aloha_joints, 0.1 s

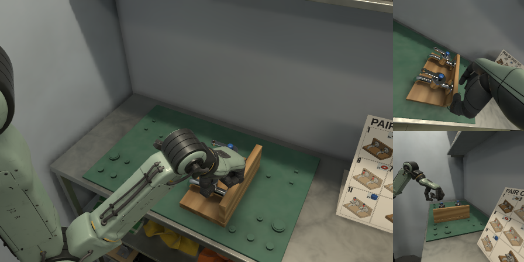R joints 27 -7 135 12 -92 -16, 456 -122 159, 0 0 -100, 99 -12 0, 16, tips 22 31 129, 23 81 131, 8 52 89, -14 48 80. Torso joints 755. Base. Camera 7 -443 841, 56 49 -66, 64 -77 -3
[0.470, -0.123, 2.349, 0.213, -1.608, -0.277, 0.14, 0.022, 0.031, 0.129, 0.023, 0.081, 0.131, 0.008, 0.052, 0.089, -0.014, 0.048, 0.080, 0.755, 0.000, 0.000, 0.000]

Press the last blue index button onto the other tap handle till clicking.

[0.648, -0.118, 2.344, 0.338, -1.656, -0.446, 0.25, 0.021, 0.022, 0.130, 0.021, 0.091, 0.133, 0.008, 0.052, 0.089, -0.014, 0.048, 0.080, 0.755, 0.000, 0.000, 0.000]
